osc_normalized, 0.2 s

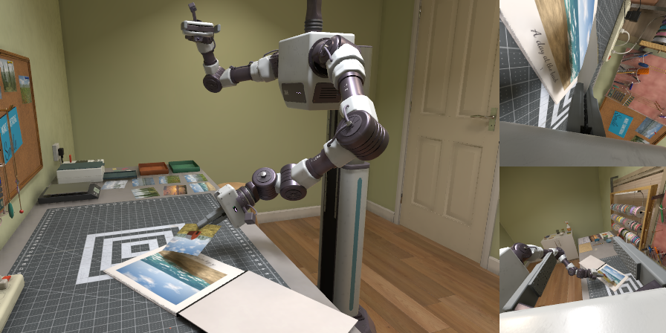R 439 -95 662, 7 100 -7, 100 -7 4, 104. L 556 319 85, 88 4 -47, 47 2 88, 1. Camera 718 1201 455, -32 -92 -22, -94 33 0

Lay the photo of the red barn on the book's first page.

[-0.001, 0.002, 0.000, 0.000, 0.000, 0.000, -1.00, 0.145, 0.121, -0.082, 0.006, 0.006, 0.018, 1.00]
